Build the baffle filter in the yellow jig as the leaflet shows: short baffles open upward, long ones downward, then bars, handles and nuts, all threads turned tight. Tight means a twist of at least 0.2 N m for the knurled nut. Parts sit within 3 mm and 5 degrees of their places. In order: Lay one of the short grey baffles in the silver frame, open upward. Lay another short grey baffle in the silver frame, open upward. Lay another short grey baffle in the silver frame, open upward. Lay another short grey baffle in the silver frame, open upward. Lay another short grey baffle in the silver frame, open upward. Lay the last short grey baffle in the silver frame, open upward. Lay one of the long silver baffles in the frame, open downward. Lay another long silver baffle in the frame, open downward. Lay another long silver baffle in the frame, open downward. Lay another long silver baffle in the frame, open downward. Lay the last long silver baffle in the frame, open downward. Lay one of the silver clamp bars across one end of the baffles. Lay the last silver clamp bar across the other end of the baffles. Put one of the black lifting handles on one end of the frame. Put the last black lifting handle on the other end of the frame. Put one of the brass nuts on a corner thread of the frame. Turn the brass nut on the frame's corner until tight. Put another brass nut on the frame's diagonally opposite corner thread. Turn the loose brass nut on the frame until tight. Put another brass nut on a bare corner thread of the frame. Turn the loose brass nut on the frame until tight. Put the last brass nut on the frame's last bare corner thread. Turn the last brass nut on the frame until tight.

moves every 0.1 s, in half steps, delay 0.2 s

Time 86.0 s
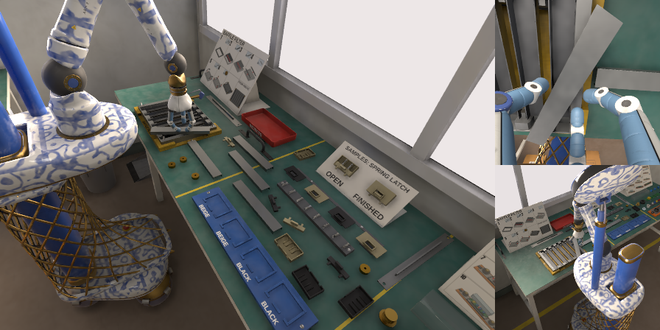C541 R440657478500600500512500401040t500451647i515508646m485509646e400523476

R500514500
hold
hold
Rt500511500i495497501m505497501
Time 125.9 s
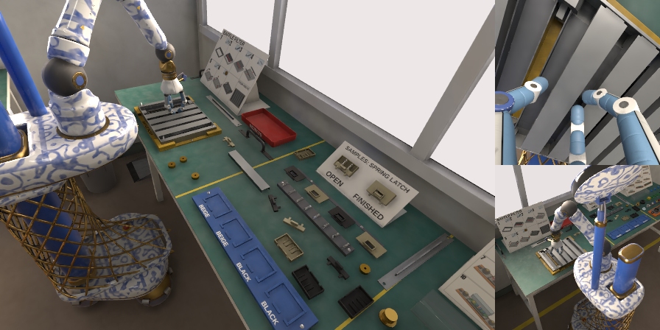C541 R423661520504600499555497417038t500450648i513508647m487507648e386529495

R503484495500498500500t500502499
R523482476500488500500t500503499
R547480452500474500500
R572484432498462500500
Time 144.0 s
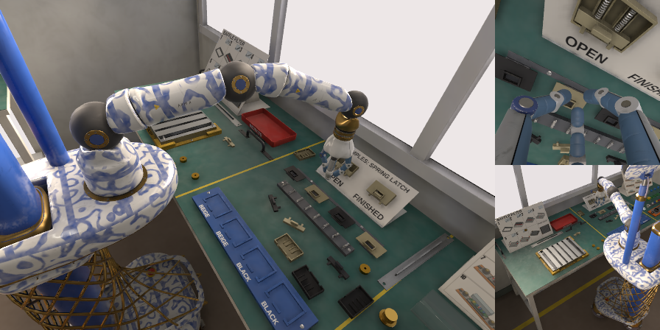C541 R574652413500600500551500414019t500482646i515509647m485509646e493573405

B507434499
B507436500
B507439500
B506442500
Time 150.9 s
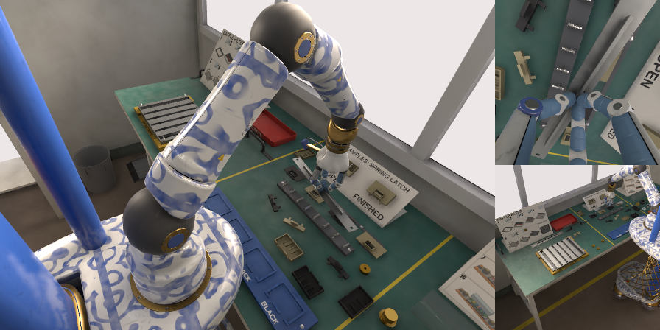C541 R559646396501600500592499540000t500489645i506503644m496503645e510532356

R485500519500488502500
hold
R498498500
hold
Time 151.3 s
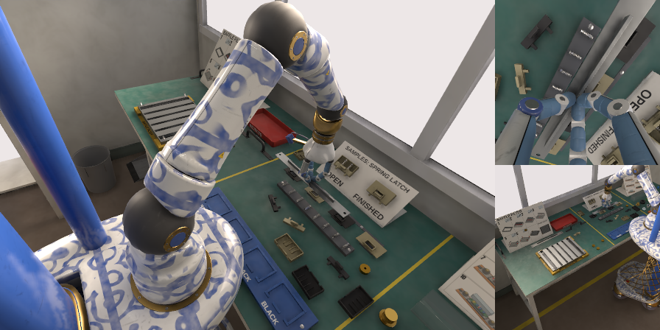C541 R553647403500600500585500553000t500489645i506503644m496503645e507533359

hold
B500501500
B500505500
B499509500
B498513500
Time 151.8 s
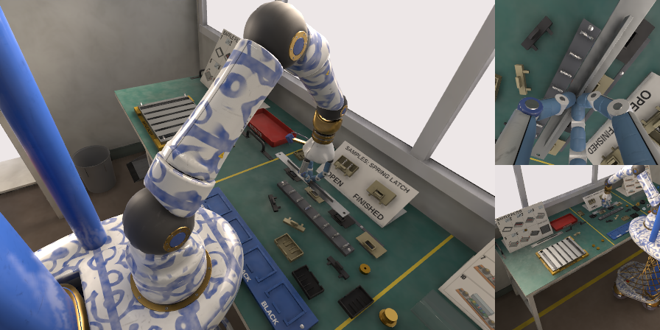C541 R552646404499600500585500553000t500489645i506503644m496503645e507533360

R500498500500500498500 B498517500
B498521499
B498525499
B497529499
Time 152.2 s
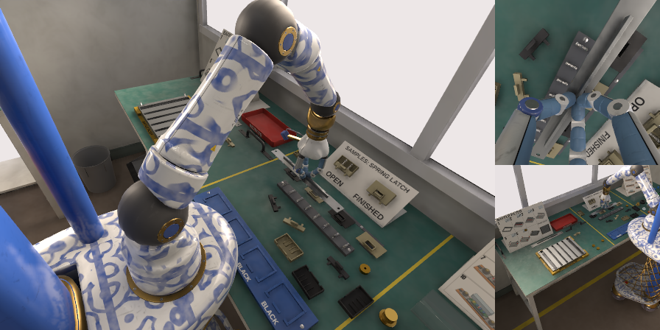C541 R549646408500600500585500553000t500489645i506503644m496503645e504533363

B497532499
B497535499
B496538500
B496542500
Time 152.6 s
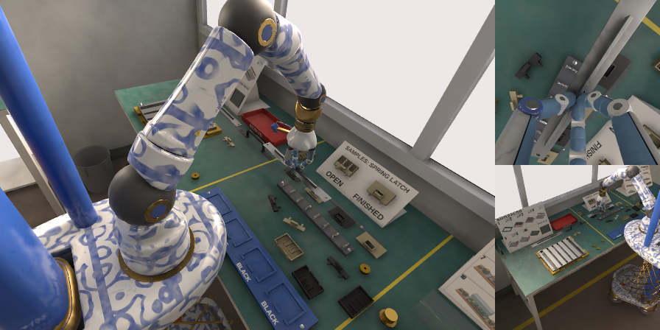C541 R541646418500600500585500553000t500489645i506503644m496503645e497533372

B496544499
B495546499
B495548499
B495550499
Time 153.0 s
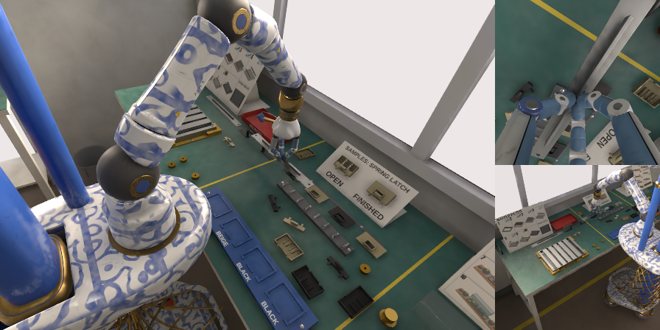C541 R531646432500600500585500552000t500489645i506503644m496503645e486533386

B495552499
B495553499
B495554499
B494555499
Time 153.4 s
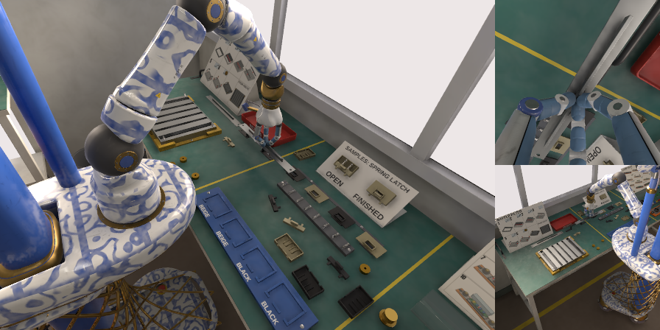C541 R518646449500600500585500552000t500489645i506503644m496503645e474533403

B494555498
B495555498
B495555499
R500500500 B495554499
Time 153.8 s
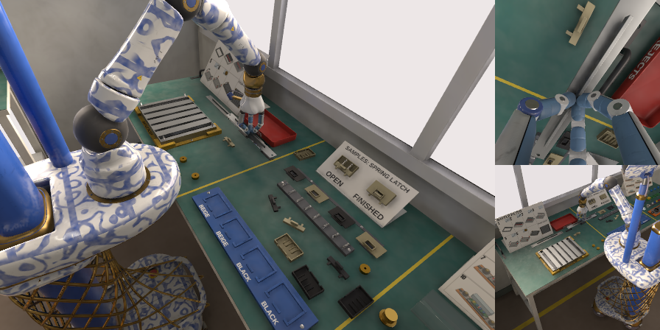C541 R504646467500600500585500552000t500489645i506503644m496503645e460533421

B494553499
B495552499
B495551499
B495549499
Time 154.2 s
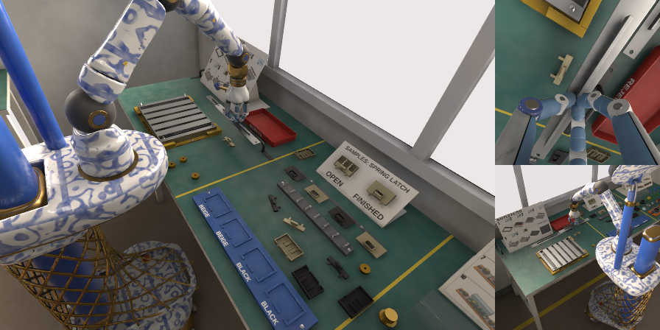C541 R489646487500600500586500552000t500489645i506503644m496503645e443533443

B495547499
B496544499
B496542499
B496539499
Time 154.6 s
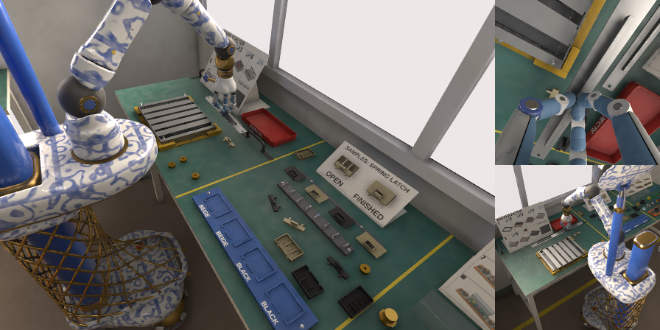C541 R479646501500600500586500551000t500489645i506503644m496503645e434533456

B496536499
B497532500
B497529500
B497526500
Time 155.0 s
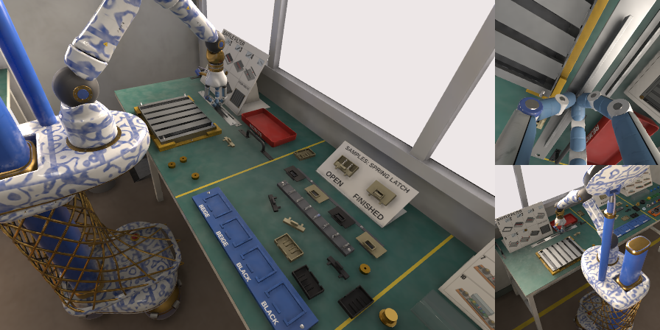C541 R469646514500600500586500551000t500489645i506503644m496503645e424533469

B498522499
B499518499
B499514500
B499510500
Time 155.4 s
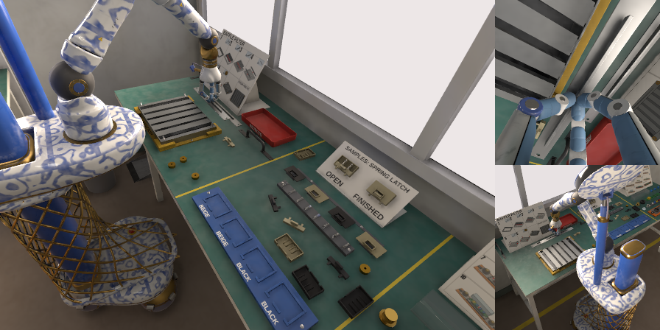C541 R463646522500600500586500551000t500489645i506503644m496503645e417533478

B499506500
hold
hold
R491504506
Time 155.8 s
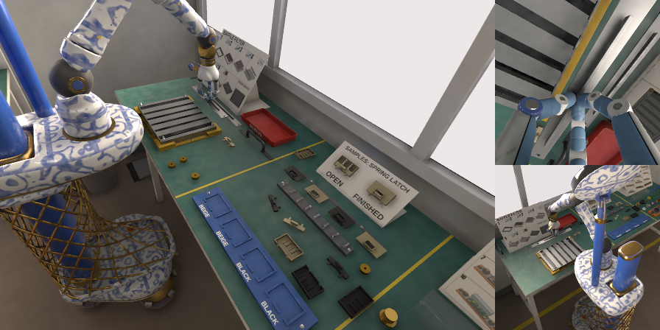C541 R461647525500600500586500551000t500489645i506503644m496503645e415533481

R478512512500498500500
R465520520500496500500
R459524523
R466524517500498500500
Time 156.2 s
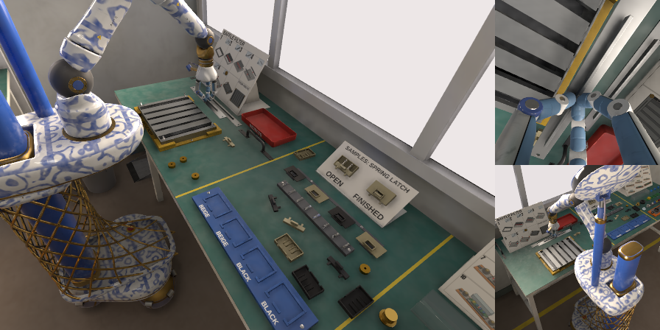C541 R458648526500600500586500552000t500489645i506503644m496503645e414533482

R478520512
R491510506
hold
hold
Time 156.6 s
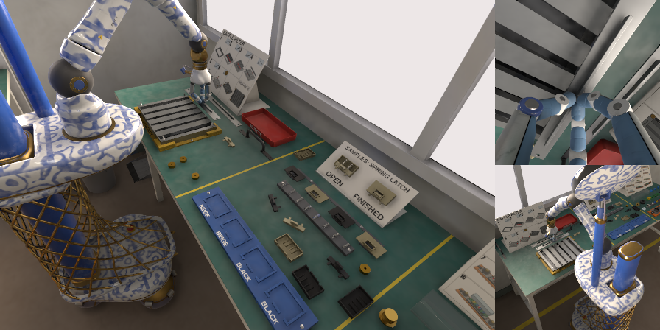C541 R452653530501600500585500553000t500489645i506503644m496503645e413534486

hold
R491502493500500502500
R484506486
R481506483500500502500
R484504486501500504500
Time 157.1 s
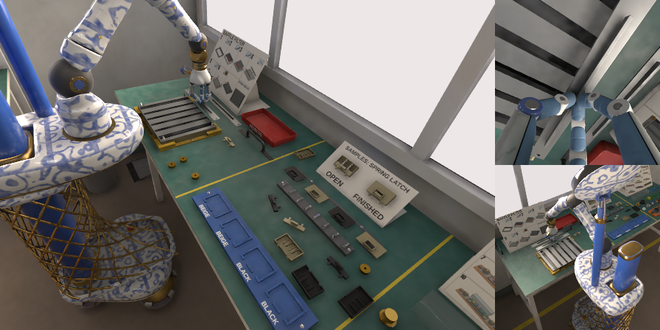C541 R451653529500600500585500553000t500489645i506503644m496503645e413534486

R489504492
R495506497
R500506498
R500506500
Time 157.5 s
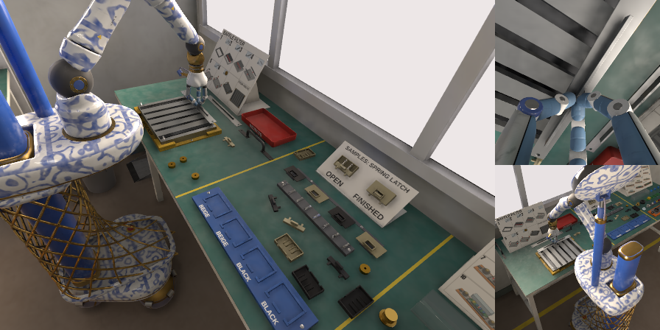C541 R448655527498600500585502553000t500489645i506503644m496503645e412533485

R500506498
hold
R502502500
R502502502
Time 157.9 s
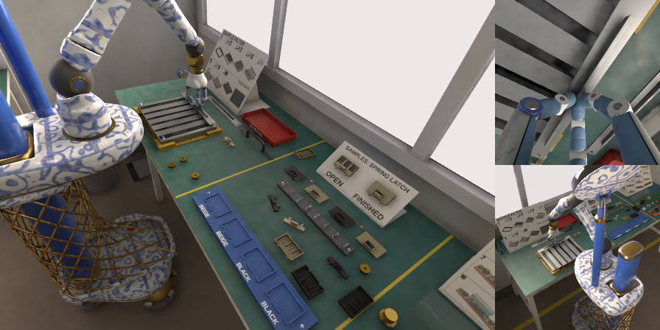C541 R448656526498600500585502553000t500489645i506503644m496503645e413534485

R502502502
R500504500
R498506498
R498510498
